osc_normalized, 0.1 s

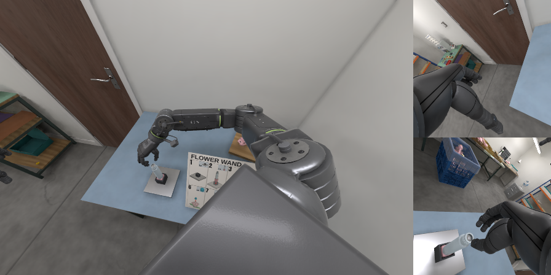R 472 -85 227, 2 8 -100, 19 98 8, 22, tips 12 23 105, 21 58 105, 7 56 105, -8 36 48, -18 35 44. L 575 198 425, 0 0 -100, -100 0 0, 81, tips 13 10 103, 18 -89 104, 3 -90 105, -11 -90 102, -24 -88 86. Base. Head -44 51. Camera 109 -52 741, 44 -44 -78, -70 -72 0

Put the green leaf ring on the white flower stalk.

[-0.007, -0.068, 0.038, 0.151, 0.041, -0.075, -0.21, 0.000, -0.011, 0.000, 0.003, 0.006, 0.001, -0.001, 0.011, 0.002, 0.000, 0.000, 0.000, 0.003, -0.002, 0.006, 0.000, 0.000, 0.000, 0.000, 0.000, 0.000, -1.00, 0.000, 0.000, 0.000, 0.000, 0.000, 0.000, 0.000, 0.000, 0.000, 0.000, 0.000, 0.000, 0.000, 0.000, 0.000, 0.000, 0.000, 0.000, 0.000, 0.000]
